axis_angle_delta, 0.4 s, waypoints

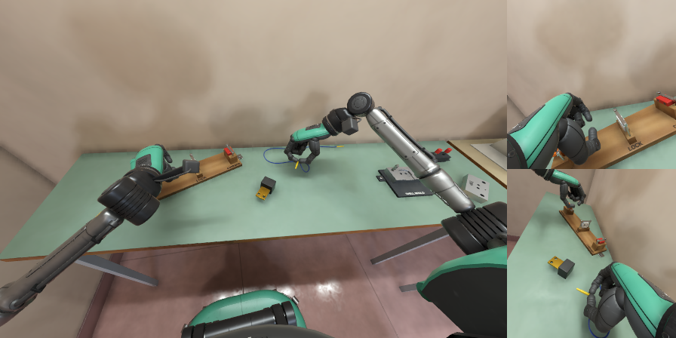R 479 -234 73, -22 12 -97, 58 82 -3, 0, tips 17 37 106, 19 52 108, 7 44 68, -10 41 60, -21 41 54. L 507 135 96, 47 -12 -87, -85 -31 -42, 4, tips 18 -33 106, 18 -61 108, 6 -44 74, -10 -40 66, -21 -39 60. Base. Head -11 40. Camera 151 -17 460, 64 -15 -76, -19 -98 3

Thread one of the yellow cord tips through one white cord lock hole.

right position: 3.9 9.7 0.5; rotation: -0.05 0.05 -1.00 19.3; gripper: 0.0; thumb: 0.1 0.4 -0.2; index: 0.1 -0.5 -0.3; middle: 0.0 0.0 -0.3; ring: 0.0 0.1 -0.2; little: 0.0 0.0 -0.2
left position: 1.1 -0.7 -1.3; rotation: -0.78 0.00 -0.62 0.9; gripper: 0.5; thumb: 0.0 0.0 0.0; index: -0.1 0.0 0.0; middle: 0.0 0.0 0.0; ring: 0.0 0.0 0.0; little: 0.0 0.0 0.1
base: 0.0 0.0 0.0
head: 0.1 0.0
